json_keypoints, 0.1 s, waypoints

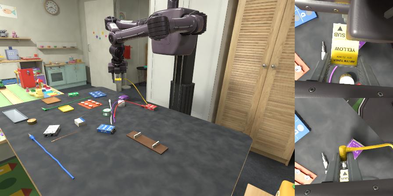R 361 -168 144, 0 -1 -100, -89 45 0, 11. L 407 -103 146, -15 -29 -94, -89 45 0, 44. Base. Camera 863 862 402, -56 -76 -33, -81 58 3
{"right": {"points": [361.7, -166.9, 264.0, 375.3, -175.5, 144.0, 347.6, -161.4, 143.9]}, "left": {"points": [425.8, -67.9, 259.2, 378.5, -88.7, 146.1, 436.0, -117.8, 145.8]}, "base": [0.0, 0.0, 0.000]}

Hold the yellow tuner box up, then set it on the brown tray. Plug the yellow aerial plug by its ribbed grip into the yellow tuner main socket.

{"right": {"points": [360.8, -168.8, 266.0, 381.3, -179.3, 146.0, 340.2, -158.6, 146.0]}, "left": {"points": [424.5, -68.3, 260.9, 382.0, -92.0, 147.9, 430.7, -117.1, 148.1]}, "base": [-0.3, 0.4, 0.000]}
